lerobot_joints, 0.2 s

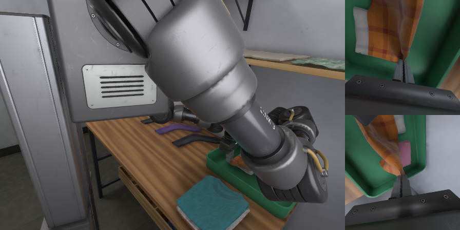R joints 41 11 -44 76 -53 -70 -12, 633 -108 155, 48 -1 -88, 84 29 46, 2. L joints 22 -7 -26 67 5 -85 -50, 543 75 47, 12 2 -99, -94 -31 -12, 3. Torso joints 934. Base. Camera 16 -485 585, 34 85 -41, 94 -35 5
{"right_j1.pos": 40.8, "right_j2.pos": 11.0, "right_j3.pos": -44.3, "right_j4.pos": 75.9, "right_j5.pos": -53.1, "right_j6.pos": -69.7, "right_j7.pos": -12.4, "right_grip.pos": 2, "left_j1.pos": 22.3, "left_j2.pos": -6.9, "left_j3.pos": -25.9, "left_j4.pos": 67.2, "left_j5.pos": 4.7, "left_j6.pos": -84.8, "left_j7.pos": -49.8, "left_grip.pos": 2, "t1.pos": 933.6, "forward.pos": 0.0, "left.pos": 0.0, "turn_left.pos": 0.0}

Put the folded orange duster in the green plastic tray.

{"right_j1.pos": 41.2, "right_j2.pos": 11.4, "right_j3.pos": -43.6, "right_j4.pos": 75.3, "right_j5.pos": -53.8, "right_j6.pos": -68.0, "right_j7.pos": -13.3, "right_grip.pos": 0, "left_j1.pos": 21.8, "left_j2.pos": -5.5, "left_j3.pos": -27.9, "left_j4.pos": 71.6, "left_j5.pos": 5.6, "left_j6.pos": -86.3, "left_j7.pos": -48.7, "left_grip.pos": 0, "t1.pos": 933.6, "forward.pos": 0.0, "left.pos": 0.0, "turn_left.pos": 0.0}
